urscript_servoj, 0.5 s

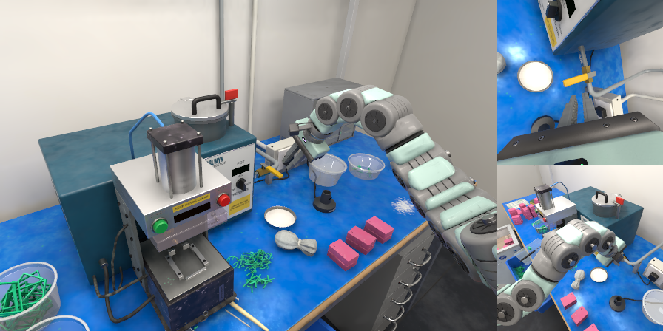R joints -1 14 27 21 49 -33 -88, 763 -228 158, 52 -7 -85, 85 -11 52, 14. Torso joints 276. Base. Camera 292 429 620, 60 -61 -51, -70 -71 4
servoj([-0.0094, 0.2446, 0.4685, 0.3703, 0.8497, -0.5679, -1.5339])
rq_move(223)
set_torso([0.276])
set_base([0.000, 0.000, 0.0000])

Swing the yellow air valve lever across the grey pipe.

servoj([0.1448, 0.2491, 0.4778, 0.4155, 0.9671, -0.5580, -1.5043])
rq_move(78)
set_base([0.000, 0.000, -0.0001])
